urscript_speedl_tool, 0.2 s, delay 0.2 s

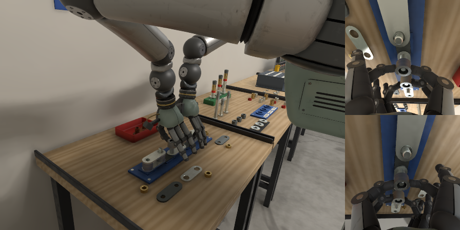R 57 365 717, -4 98 -20, 91 -4 -41, 25, tips 0 -24 129, 23 77 145, 0 19 130, -23 79 145. L 22 364 671, 18 98 11, -65 4 76, 25, tips 0 24 129, 23 -88 140, 0 -19 130, -23 -79 145. Base. Camera 415, 2 36 93, 100 -6 0

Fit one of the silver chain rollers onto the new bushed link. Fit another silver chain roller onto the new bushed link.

speedl(in_tool([0.001, -0.004, 0.011, 0.00, 0.00, 0.00]), a=5) # right
rq_move(234) # right
set_thumb([0.000, 0.000, 0.000]) # right
set_index([0.000, 0.000, 0.000]) # right
set_middle([0.000, 0.000, 0.000]) # right
set_ring([0.000, 0.000, 0.000]) # right
speedl(in_tool([0.003, 0.000, 0.012, 0.00, 0.00, 0.00]), a=5) # left
rq_move(234) # left
set_thumb([0.000, 0.000, 0.000]) # left
set_index([0.000, 0.000, 0.000]) # left
set_middle([0.000, 0.000, 0.000]) # left
set_ring([0.000, 0.000, 0.000]) # left
set_base([0.000, 0.000, 0.00])
